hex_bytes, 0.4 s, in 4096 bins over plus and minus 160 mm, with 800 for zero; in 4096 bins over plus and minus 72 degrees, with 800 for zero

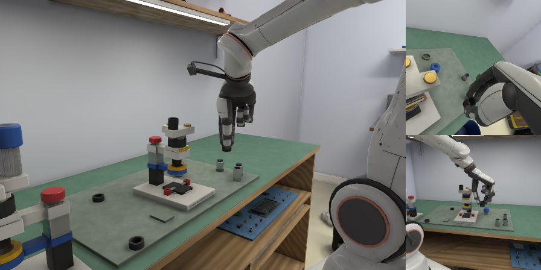R 73 191 825, 0 100 0, 8 0 100, 19, tips 21 47 176, 33 88 178, 9 87 177, -14 59 81, -31 59 73. Base. Camera 359, 0 21 98, 100 -1 0

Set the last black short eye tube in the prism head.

9BA7704807EF818713F7E8008008008008008008008008007FF8137F4800800800800800800
